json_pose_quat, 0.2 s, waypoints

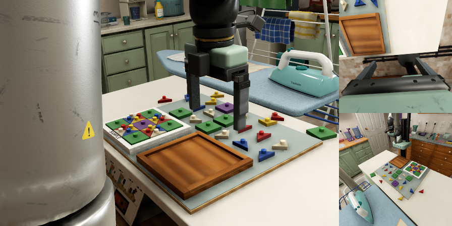R 393 217 233, 0 0 -100, 0 -100 0, 110. Base. Camera 33 -202 473, 49 78 -40, 83 -56 -7
{"arm": {"position": [0.393, 0.217, 0.233], "rotation": [0.001, -1.000, 0.000, 0.000], "gripper": 0.110}, "base": [0.000, 0.000, 0.000]}

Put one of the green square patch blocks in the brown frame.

{"arm": {"position": [0.393, 0.218, 0.233], "rotation": [0.000, -1.000, 0.000, 0.000]}, "base": [0.000, 0.022, 0.000]}
